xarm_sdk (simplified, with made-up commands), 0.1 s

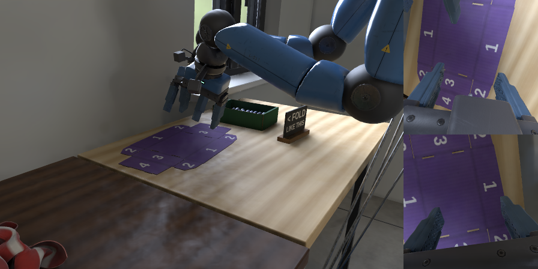R 611 -33 797, 15 44 -89, 99 -10 12, 88. L 507 71 830, 29 -29 -91, -95 3 -32, 80. Base. Camera 155 820 1061, 39 -86 -32, -90 -43 3
right.set_servo_cartesian([611.0, -33.1, 797.2, 172.4, -26.5, 87.8])
right.set_gripper_position(796)
left.set_servo_cartesian([507.2, 70.9, 830.1, -160.9, -15.2, -97.0])
left.set_gripper_position(723)
base.move(0.0, 0.0, 0.0)

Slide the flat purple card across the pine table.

right.set_servo_cartesian([617.7, -29.0, 768.0, 176.8, -29.7, 86.9])
left.set_servo_cartesian([507.3, 70.8, 830.1, -160.9, -15.2, -97.0])
base.move(-0.1, 0.1, 0.0)
